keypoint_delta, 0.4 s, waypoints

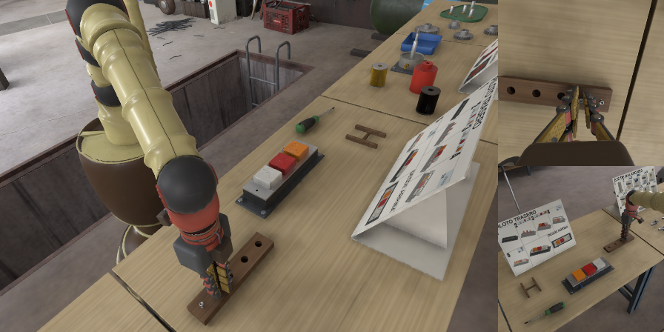R -112 586 330, 0 100 0, -50 0 -87, 8. Base. Camera 628, -5 65 76, 100 8 0

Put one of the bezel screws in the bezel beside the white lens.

R500472500497500496502500504 B500500500
